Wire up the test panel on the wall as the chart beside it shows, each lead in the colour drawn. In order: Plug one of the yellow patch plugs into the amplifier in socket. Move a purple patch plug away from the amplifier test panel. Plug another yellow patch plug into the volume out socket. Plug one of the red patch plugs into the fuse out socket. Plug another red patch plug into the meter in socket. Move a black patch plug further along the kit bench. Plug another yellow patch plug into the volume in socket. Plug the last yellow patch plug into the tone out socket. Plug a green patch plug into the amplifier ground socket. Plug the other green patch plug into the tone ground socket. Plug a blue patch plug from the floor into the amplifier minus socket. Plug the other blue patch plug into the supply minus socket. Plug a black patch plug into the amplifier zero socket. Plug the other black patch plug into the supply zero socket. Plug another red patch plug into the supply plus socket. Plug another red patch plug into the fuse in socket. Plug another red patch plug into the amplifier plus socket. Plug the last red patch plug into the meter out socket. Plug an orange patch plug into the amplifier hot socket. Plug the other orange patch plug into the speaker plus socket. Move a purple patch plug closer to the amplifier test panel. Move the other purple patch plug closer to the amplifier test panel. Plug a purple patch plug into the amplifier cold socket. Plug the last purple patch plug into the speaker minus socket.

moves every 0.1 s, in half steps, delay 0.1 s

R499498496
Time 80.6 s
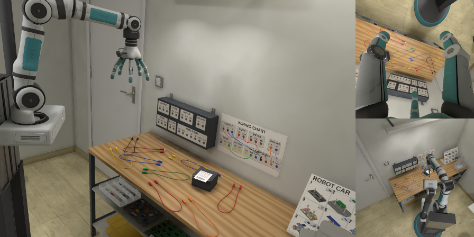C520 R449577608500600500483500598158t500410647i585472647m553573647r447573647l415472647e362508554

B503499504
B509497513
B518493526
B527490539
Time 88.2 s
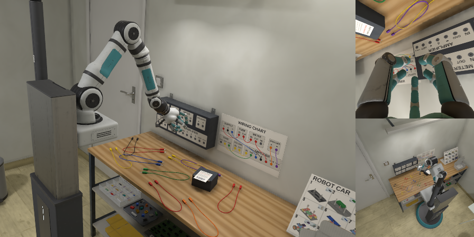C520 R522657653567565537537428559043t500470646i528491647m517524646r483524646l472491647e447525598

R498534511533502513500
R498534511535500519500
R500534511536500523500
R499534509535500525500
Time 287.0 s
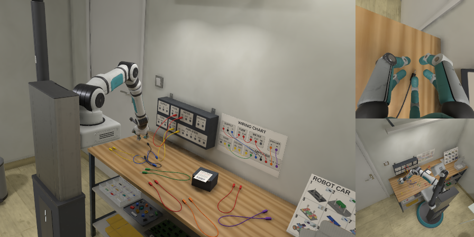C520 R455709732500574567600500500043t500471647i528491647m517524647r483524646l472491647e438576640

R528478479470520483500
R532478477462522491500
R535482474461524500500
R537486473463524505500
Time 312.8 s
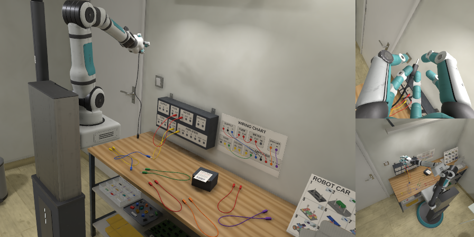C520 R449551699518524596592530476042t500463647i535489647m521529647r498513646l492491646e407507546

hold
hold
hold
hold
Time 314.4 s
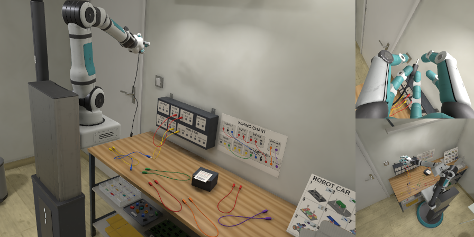C520 R449551699518524596592530476042t500463647i535489647m521529647r498513646l492491646e407507546

hold
hold
hold
hold
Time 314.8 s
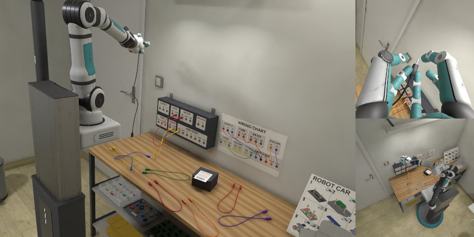C520 R449551699518524596592530476042t500463647i535489647m521529647r498513646l492491646e407507546

hold
hold
hold
hold
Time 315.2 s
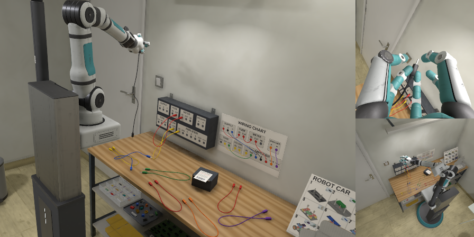C520 R449551699518524596592530476042t500463647i535489647m521529647r498513646l492491646e407507546

hold
hold
hold
hold
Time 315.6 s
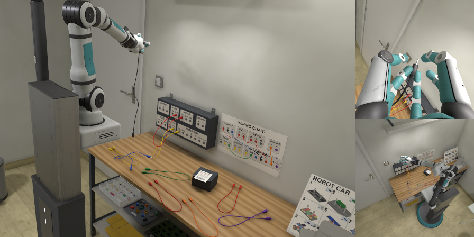C520 R449551699518524596592530476042t500463647i535489647m521529647r498513646l492491646e407507546

hold
hold
hold
hold
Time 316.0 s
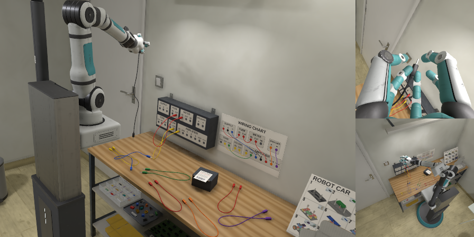C520 R449551699518524596592530476042t500463647i535489647m521529647r498513646l492491646e407507546

hold
hold
hold
hold
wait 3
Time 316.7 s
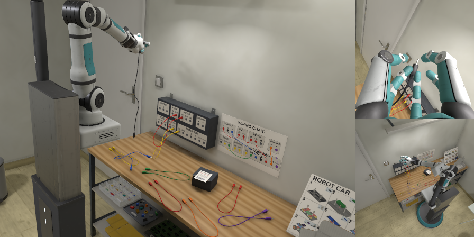C520 R449551699518524596592530476042t500463647i535489647m521529647r498513646l492491646e407507546

hold
R494502513498498501500
R485508534498494501500
R476514554498492501500
R469518570496490501500
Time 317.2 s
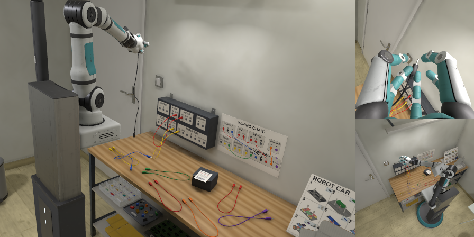C520 R447552704515525596593530478042t500463647i535489647m521529647r498513646l492491646e409507553

R461520579496490501500
R459524584496490501500
R463528584497490499500
R471536582497492499500
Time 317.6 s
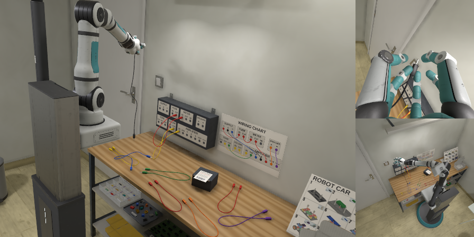C520 R437558723507528596594529484042t500463647i535489647m521529647r498513646l492491646e413507571

R486546571496496501500
R505556558494498502500
R527566539492502501500
R546572521490506502500
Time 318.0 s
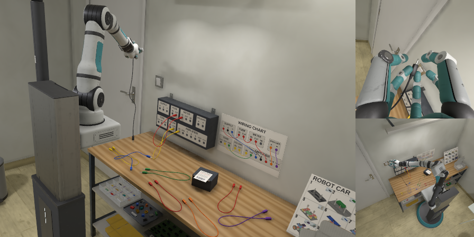C520 R436570739505533594594529485042t500463647i535489647m521529647r498513646l492491646e416512588

R562572505490510502500
R567568492490512502500
R571566484490512502500
R572566481490512502500
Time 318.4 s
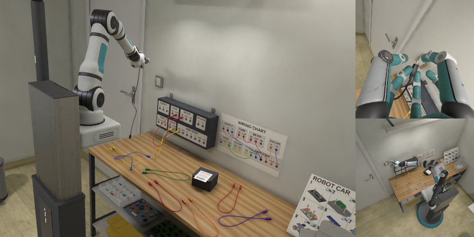C520 R449587740511540591593529476042t500463647i535489647m521529647r498513646l492491646e421515595

R572570481490512502500
R570572482490512502500
R563574487488512502500
R554578490488510502500
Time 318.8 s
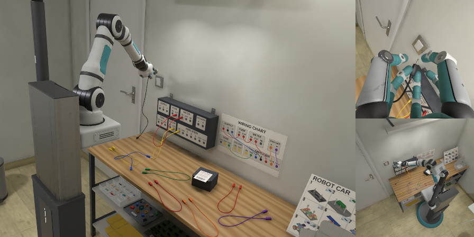C520 R465604737519548586590528465042t500463647i535489647m521529647r498513646l492491646e426520602

R540584498490506502500
R526588505491504504500
R507594512489502504500
R492594518490498502500
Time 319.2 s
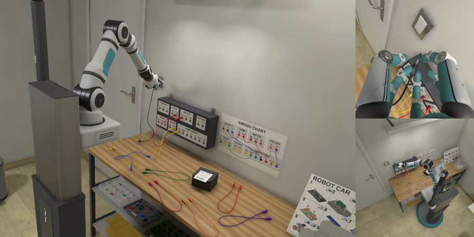C520 R473624738521555581587527459042t500463647i535489647m521529647r498513646l492491646e431529612

R478590521490496502500
R469588525493494503500
R464588529493494503500
R462588529494494502500
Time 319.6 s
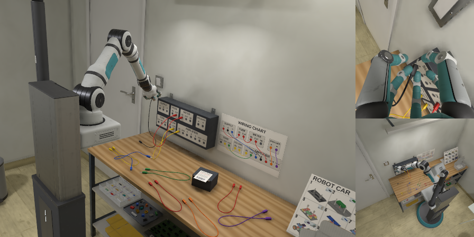C520 R468645744517561577588525460042t500463647i535489647m521529647r498513646l492491646e433541624

R459586528494494500500
R461586527494492500500
R459584528496492501500
R461586527498494501500
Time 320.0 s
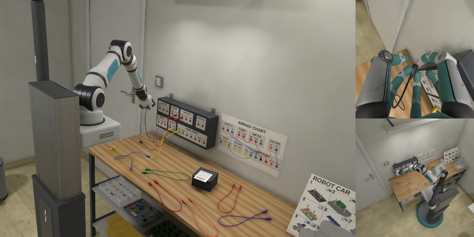C520 R459665751513565575590524464042t500463647i535489647m521529647r498513646l492491646e431555634

R459586528498494501500
R459588528497494499500
R462588525499494498500
R463588520500494500500
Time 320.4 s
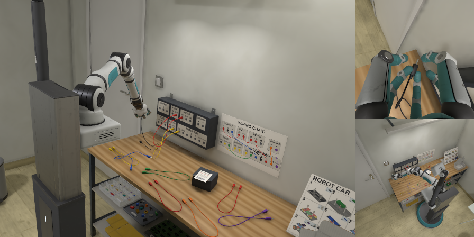C520 R450686758510567574592523467042t500463647i535489647m521529647r498513646l492491646e428574642

R464590513500494500500
R468592506500494500500
R476588494498496501500
R482580486498498501500
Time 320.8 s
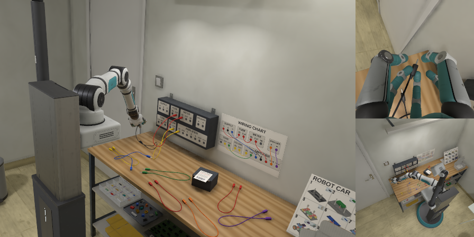C520 R442707761506568573593523471042t500463647i535489647m521529647r498513646l492491646e426593645

R487566483498498501500
R492554486497498499500
R498540490
R499528492
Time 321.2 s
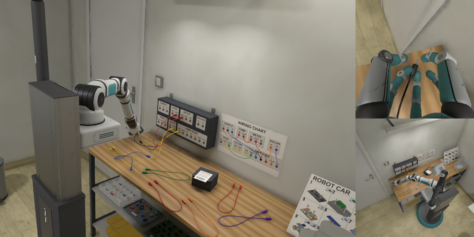C520 R440722758506569572593522472042t500463647i535489647m521529647r498513646l492491646e425604645

R500516496
R499508498
hold
hold
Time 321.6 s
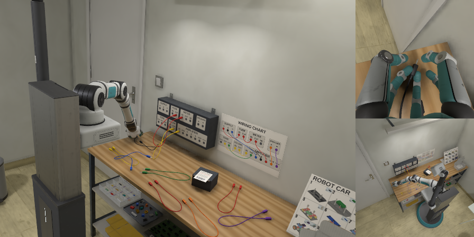C520 R440726758506569572593522472042t500463647i535489647m521529647r498513646l492491646e425607644

hold
hold
hold
hold
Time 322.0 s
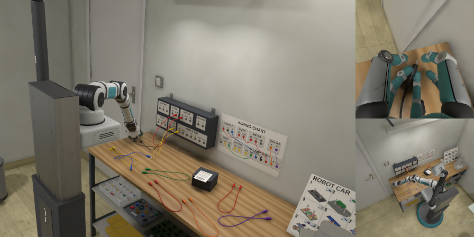C520 R440726758506569572593522472042t500463647i535489647m521529647r498513646l492491646e425607644

hold
hold
hold
hold
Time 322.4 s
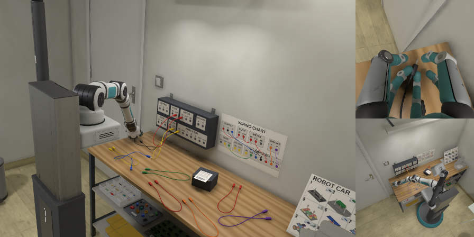C520 R440726758506569572593522472042t500463647i535489647m521529647r498513646l492491646e425607644

hold
hold
hold
hold
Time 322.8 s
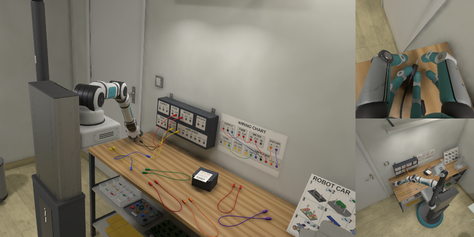C520 R440726758506569572593522472042t500463647i535489647m521529647r498513646l492491646e425607644

Rt500506500i494502500m497495500r497500499l498502499
Rt500508500i492502500m496494500r494509500l490497500
Rr494509500l489497500
Rt500504500r494509500l490496500
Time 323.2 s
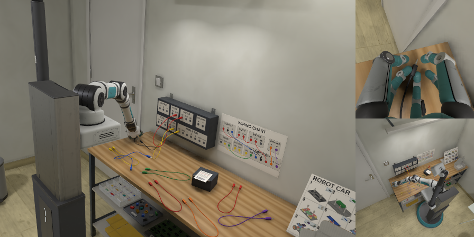C520 R440726758506569572593522472037t500469647i530490647m519525647r495517645l487489646e425607644

Rr493509499l489496499
Rm499499500r491509500l487497500
Rr489509501l486499501
Rr486511502l482499502
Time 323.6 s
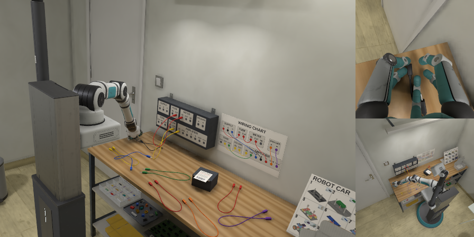C520 R440725758506569572593522472041t500472647i527491647m517523647r489525644l477486645e425606644

Rr485512504l481500504
Rr486511505l483500505
Rr491505505l491502505
R498512490498502501500r496501504l497503504
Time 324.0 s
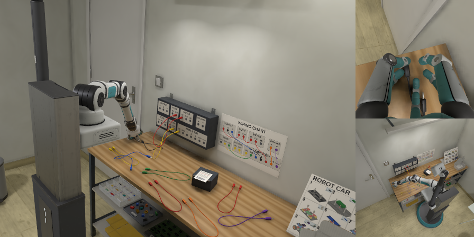C520 R440723759506569572593522472045t500471647i527491647m517523647r482530646l469486646e425606644

hold
hold
R500494494
R500476494
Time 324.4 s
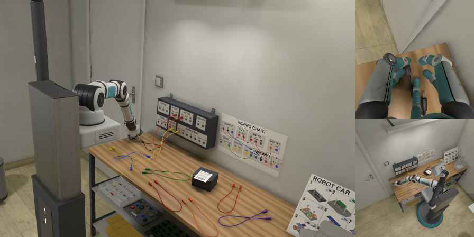C520 R440724758506569572593522471044t500471647i527491647m517523647r485529647l472487648e425605645

R499454487500496500500r504497497l504498497
R496438478502492499500r505496497l505498497
R491440460502488499500r503496498l503500498
R484450440502482499500r498498500l499503500
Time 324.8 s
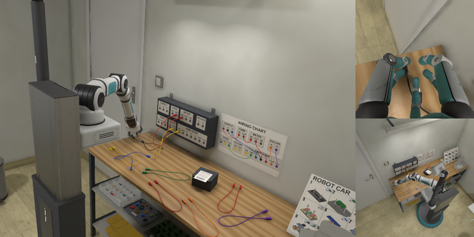C520 R439714755503569572594522475043t500471647i527491647m517523647r485527646l473487647e426589645

R478458420503474501500r498498500
R473462405503468501500r498499500l499502500
R468468392503464501500
R466472382501460502500
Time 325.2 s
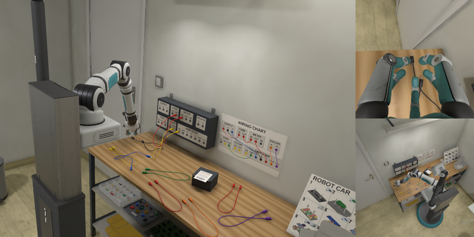C520 R434705737488568573598522495042t500471647i527491647m517523647r483525646l472490647e430572641

R463480375501458502500
R462488371503456501500
R459498370503456503500
R461508374501456504500
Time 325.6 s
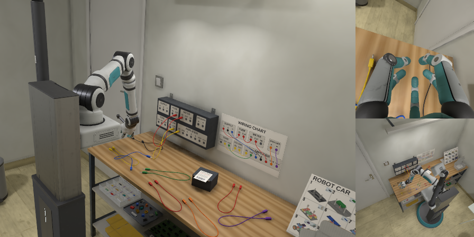C520 R425701709466566567594522526042t500471647i527491647m517523647r482525646l471490647e437563636

R466516389501462504500
R472522410501470504500
R481522439501478502500
R489518466501488502500
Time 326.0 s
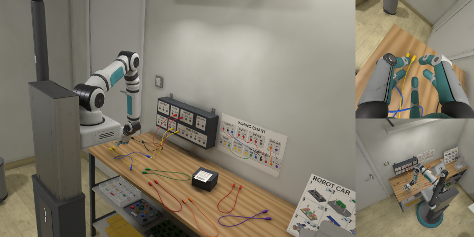C520 R418705687449565556584523549042t500471647i527491647m517523647r482525646l471490647e443565634

R496510484
R500502494500498500500
hold
hold
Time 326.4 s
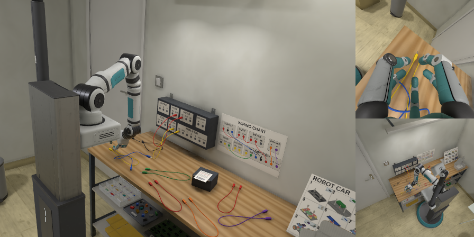C520 R417707684446564555582523553042t500471647i527491647m517523647r482525646l471490647e444566634

hold
hold
R499500498
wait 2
R501498497
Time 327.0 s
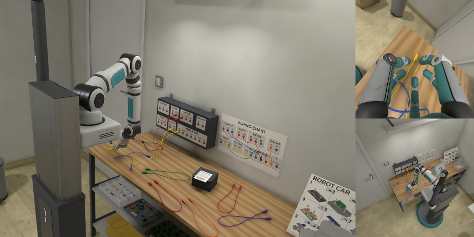C520 R417707684446564555582523553042t500471647i527491647m517523647r482525646l471490647e444566635

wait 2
R493506509500504500500
R482516522500508500500
R472526534500512500500
R467532542500516500500
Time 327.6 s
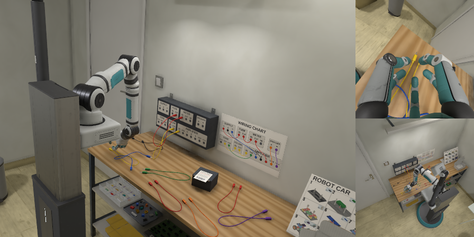C520 R413711689449564557584524548042t500471647i527491647m517523647r482525646l471490647e440570638

R466532545500516500500
R467532542500516500500
R472532534500514500500
R479530525502510499500
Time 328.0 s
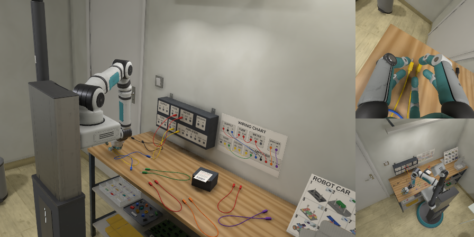C520 R406719699456565562589524538042t500471647i527491647m517523647r482525646l471490647e430578642

R489524515502506499500
R494520507
R498516501
R497510499
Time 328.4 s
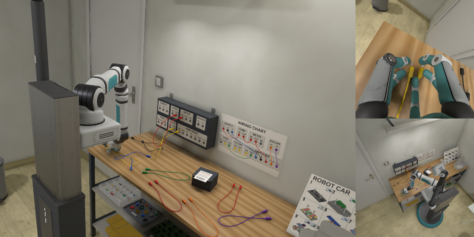C520 R405724701458565564591523535041t500471647i527491647m517523647r485524646l473489646e428583644

R497508499l497502500
Rl494503501
Rl491504502
Rl487506503
